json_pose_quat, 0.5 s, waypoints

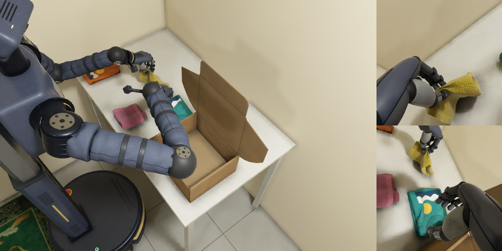R 453 -70 958, 0 0 -100, 70 71 0, 50, tips 15 14 125, 21 79 126, 4 79 126, -12 80 122, -27 82 109. L 555 190 889, 22 2 -98, -97 -5 -22, 5, tips 16 -35 125, 22 -55 126, 4 -55 126, -12 -48 122, -28 -50 109. Base. Camera 79 -804 1933, 34 48 -81, 81 -58 0
{"right": {"position": [0.453, -0.070, 0.958], "rotation": [0.001, 0.381, 0.925, 0.002], "gripper": 0.050, "thumb": [0.015, 0.014, 0.125], "index": [0.021, 0.079, 0.126], "middle": [0.004, 0.079, 0.126], "ring": [-0.012, 0.080, 0.122], "little": [-0.027, 0.082, 0.109]}, "left": {"position": [0.555, 0.190, 0.889], "rotation": [0.081, -0.721, 0.684, -0.074], "gripper": 0.005, "thumb": [0.016, -0.035, 0.125], "index": [0.022, -0.055, 0.126], "middle": [0.004, -0.055, 0.126], "ring": [-0.012, -0.048, 0.122], "little": [-0.028, -0.050, 0.109]}, "base": [0.000, 0.000, 0.000]}

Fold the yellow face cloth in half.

{"right": {"little": [-0.028, 0.082, 0.109]}, "left": {"position": [0.523, 0.190, 0.870], "rotation": [0.098, -0.719, 0.681, -0.093], "gripper": 0.000, "thumb": [0.016, -0.048, 0.121], "index": [0.021, -0.048, 0.123], "middle": [0.004, -0.051, 0.124], "ring": [-0.013, -0.048, 0.121]}}
